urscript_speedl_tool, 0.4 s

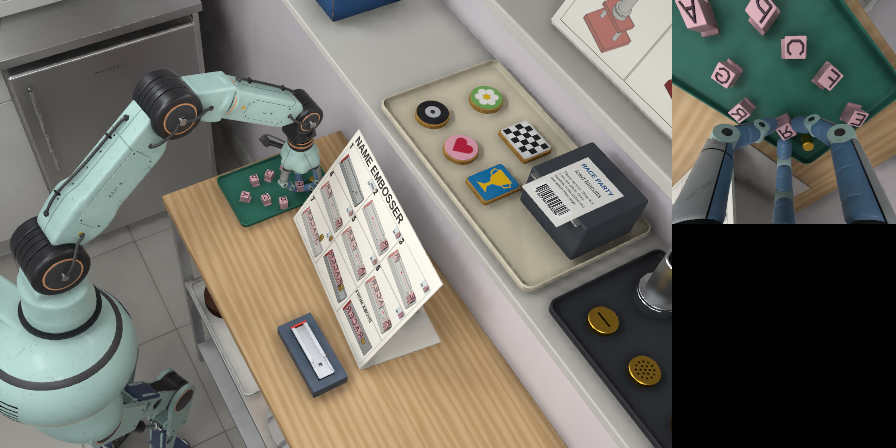R -17 1508 1210, 0 100 0, 79 0 61, 19, tips 0 -17 146, 16 9 146, -15 9 146. Base. Camera 1544, 4 81 59, 100 -5 0

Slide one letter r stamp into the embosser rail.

speedl(in_tool([0.000, -0.001, -0.061, 0.00, 0.00, 0.00]), a=5)
rq_move(247)
set_thumb([0.000, 0.000, 0.000])
set_index([0.000, 0.000, 0.000])
set_middle([0.000, 0.000, 0.000])
set_base([0.000, 0.000, 0.000])
